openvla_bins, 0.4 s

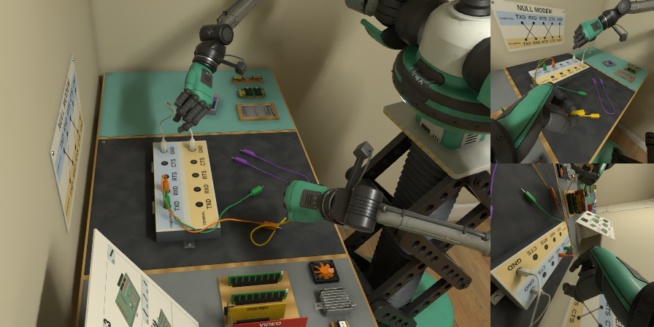R -151 -95 1172, -66 70 29, 33 61 -72, 15, tips 16 26 124, 15 68 126, 7 43 74, -10 40 66, -21 39 59. L 125 70 1042, 14 17 98, 96 22 -18, 0, tips 16 -36 124, 16 -58 125, 7 -45 63, -10 -41 57, -22 -41 51. Base. Camera 1629, 7 -78 -63

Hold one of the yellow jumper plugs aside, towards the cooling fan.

128 128 128 128 128 128 39 128 128 128 128 128 128 128 128 128 128 128 128 128 128 128 148 158 87 129 105 110 0 128 126 127 129 131 127 128 128 128 128 127 128 128 128 128 128 128 128
